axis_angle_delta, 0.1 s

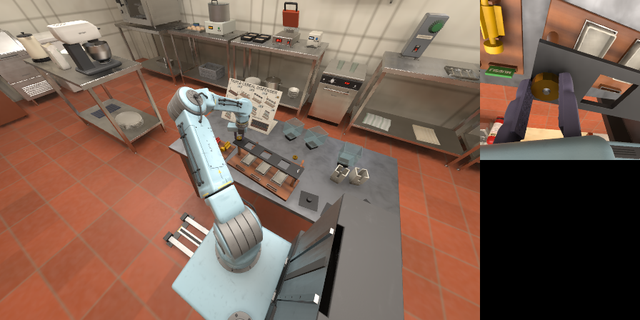R 334 -483 160, 0 -1 -100, -92 -40 0, 29. Base. Camera -20 118 778, 34 -55 -76, -85 -52 0

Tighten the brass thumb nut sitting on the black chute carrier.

position: -0.1 0.2 0.0; rotation: 0.00 0.00 -1.00 10.0; gripper: 0.1
base: 0.0 0.0 0.0
